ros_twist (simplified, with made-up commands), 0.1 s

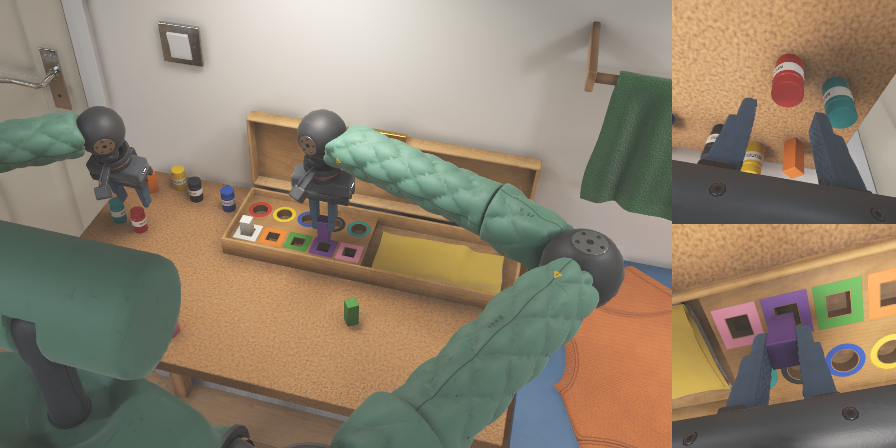R 761 -43 895, 0 0 -100, 0 100 0, 21. L 733 352 887, 26 0 -97, 2 100 0, 44. Base. Camera -289 -382 1882, 71 21 -67, 29 -96 0

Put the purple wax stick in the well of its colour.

right_twist: {linear: {x: 0.007, y: 0.005, z: -0.054}, angular: {x: 0.00, y: 0.00, z: 0.00}}
right_gripper: {position: 0.018}
left_twist: {linear: {x: -0.002, y: 0.003, z: -0.114}, angular: {x: -0.01, y: 0.01, z: 0.04}}
left_gripper: {position: 0.044}
cmd_vel: {linear: {x: 0.000, y: 0.000}, angular: {z: 0.00}}
